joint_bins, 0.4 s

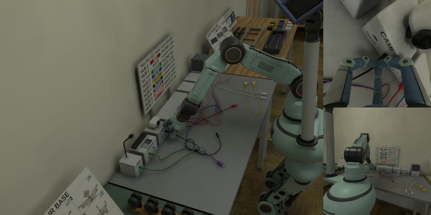R joints -23 49 96 92 -19 -10, 601 190 844, 53 -9 -84, 35 -88 31, 0, tips 0 -8 133, 6 3 130, -6 7 135. Torso joints 303. Base. Camera -65 1486 1977, 40 -73 -55, -90 -42 -9

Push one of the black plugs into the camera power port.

128 130 125 133 128 122 0 128 128 128 128 128 128 128 128 128 128 128 128 128
